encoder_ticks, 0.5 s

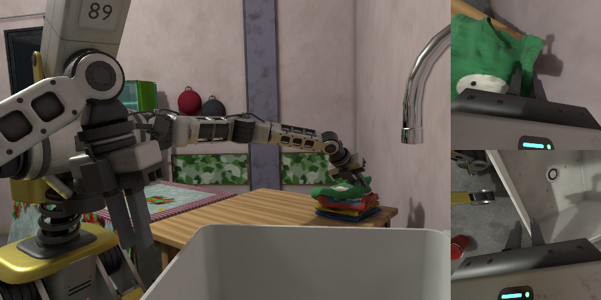R joints 76 46 -52 119 -90 110 -31, 390 -169 233, 12 12 -99, 98 17 14, 18. L joints 81 76 -97 45 71 -44 -106, 438 791 108, 32 58 -75, 94 -9 33, 18. Torso joints 306. Base. Camera 752 -482 400, -56 82 -12, 83 56 -5
2911,2570,1456,3402,1026,3301,1692,18,2974,2908,942,2558,2860,1551,843,18,306,0,0,2048

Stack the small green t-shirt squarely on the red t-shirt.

2911,2570,1456,3402,1026,3301,1692,18,2968,2889,947,2538,2865,1562,846,24,306,0,0,2048
